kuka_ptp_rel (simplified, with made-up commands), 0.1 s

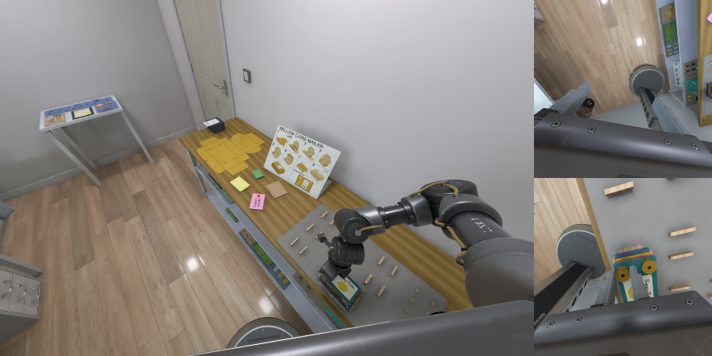R joints 63 42 -110 122 -66 -37 -47, 309 -264 96, 0 0 -100, 55 -83 0, 24. L joints -1 134 11 121 -71 41 134, 349 468 570, 0 0 -100, 0 -100 0, 110. Torso joints 922. Base. Head -7 46. Camera 130 -10 820, 69 -9 -72, -12 -99 0

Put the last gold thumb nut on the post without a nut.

R: PTP_REL {A1 -0.02, A2 0.12, A3 0.02, A4 -0.03, A5 0.08, A6 0.02, A7 -0.18}
R: GRIP(20.1)
